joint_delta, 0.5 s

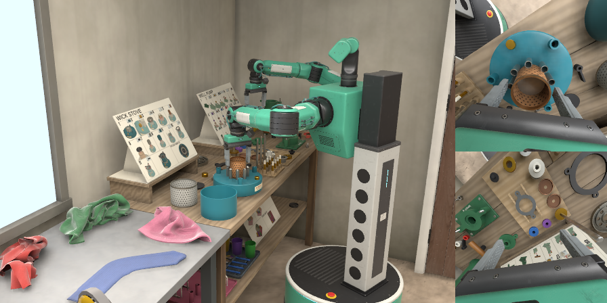R joints 103 6 -85 80 -78 98 -104, 572 80 1043, 0 0 -100, 0 100 0, 110. L joints 74 122 -78 140 94 -83 4, 238 504 909, -1 0 -100, 26 97 0, 88. Torso joints 547. Base. Camera -1226 1819 1570, 72 -62 -30, -65 -76 0

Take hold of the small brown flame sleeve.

L499499501500500499501470
